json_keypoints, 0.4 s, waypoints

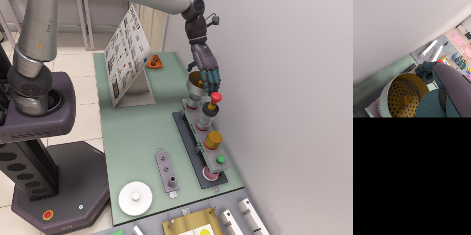R 605 -99 1035, 0 0 -100, 36 -93 0, 96, tips 15 -21 118, 21 115 119, 3 115 120, -12 116 117, -28 111 98. Base. Camera 258 -582 1476, 34 56 -75, 93 -31 19
{"arm": {"points": [605.3, -99.5, 1155.4, 584.4, -45.1, 1035.6, 626.3, -153.3, 1035.3], "thumb": [15.0, -20.5, 118.0], "index": [20.9, 114.7, 118.6], "middle": [3.5, 115.1, 120.5], "ring": [-12.2, 115.7, 116.6], "little": [-27.6, 110.7, 97.8]}, "base": [0.0, 0.0, 0.000]}

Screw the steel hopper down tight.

{"arm": {"points": [604.8, -99.9, 1155.8, 551.8, -75.4, 1035.9, 657.4, -123.4, 1035.6], "thumb": [15.7, -21.2, 118.2], "index": [20.9, 114.6, 118.6], "middle": [3.6, 115.1, 120.4], "ring": [-12.1, 115.7, 116.5], "little": [-28.0, 112.1, 96.6]}, "base": [0.2, -0.6, 0.000]}
